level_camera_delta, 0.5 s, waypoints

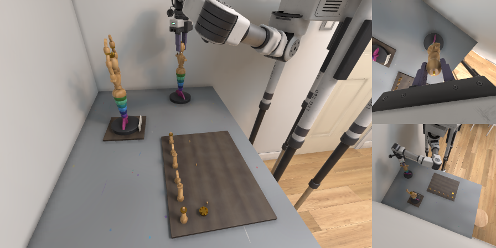R -15 220 889, 0 100 1, 59 -1 81, 32. Base. Camera 495, 2 60 80, 100 -3 0

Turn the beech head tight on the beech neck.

R501500500500631502494 B500500500
